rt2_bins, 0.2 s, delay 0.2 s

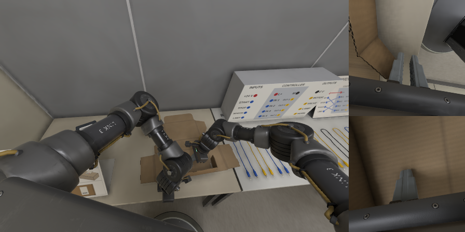R 472 0 800, -13 31 -94, 92 39 0, 0. L 276 93 820, 2 8 -100, -96 -27 -4, 13. Base. Camera 129 26 1543, 65 15 -74, 23 -97 0

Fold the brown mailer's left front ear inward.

0 128 127 124 128 128 128 255 136 148 126 126 100 142 225 128 128 128
